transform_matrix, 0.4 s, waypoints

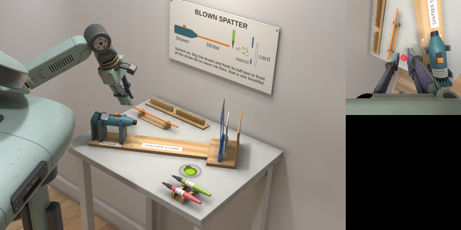R 790 -82 133, 30 -25 -92, -93 15 -34, 20. Base. Camera -648 -603 956, 84 21 -50, 26 -97 2
matrix: -0.221 -0.928 0.299 0.790 -0.956 0.146 -0.254 -0.082 0.192 -0.342 -0.920 0.133; gripper: 0.020
base: 0.000 0.000 0.000

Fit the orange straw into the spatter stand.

matrix: -0.422 -0.741 0.523 0.862 -0.907 0.344 -0.244 -0.116 0.000 -0.577 -0.817 0.058
